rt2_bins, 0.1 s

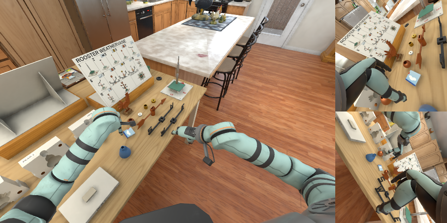R 390 -153 161, 34 0 -94, 60 77 22, 46, tips 12 -1 105, 13 79 105, 5 37 62. L 530 100 137, 7 -1 -100, -99 -11 -7, 47, tips 13 1 105, 13 -80 106, 5 -36 62. Base. Camera 104 -21 644, 67 -17 -72, -23 -97 1

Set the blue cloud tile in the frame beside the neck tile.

0 128 128 128 128 128 128 111 128 128 128 128 128 128 128 128 128 136 125 110 128 132 144 108 128 128 128 128 128 128 128 128 128 128 128 128
